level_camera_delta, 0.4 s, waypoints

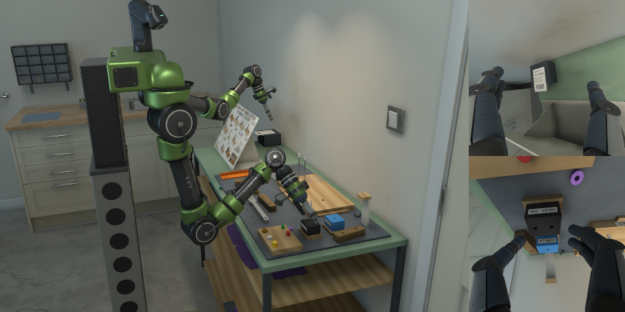R 246 691 1284, 45 88 13, -28 0 96, 67, tips 0 -42 145, 12 41 146, -12 41 146. L 177 505 2190, 41 71 57, 4 61 -79, 126, tips 0 75 145, 12 -74 147, -12 -74 147. Base. Camera 778, -1 34 94, 100 3 0

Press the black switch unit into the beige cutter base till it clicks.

R499535497500501500501t500500500i500500500m500500500 L500500500 B500500500
